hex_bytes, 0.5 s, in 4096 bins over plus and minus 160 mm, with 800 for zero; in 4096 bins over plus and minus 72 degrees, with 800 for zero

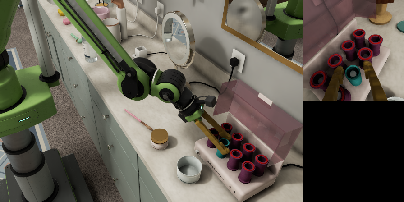R 221 654 593, 67 71 -21, -29 0 -96, 43. Camera 758, -1 63 78, 100 1 0

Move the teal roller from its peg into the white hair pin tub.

80A7FC7F8800800800B9C
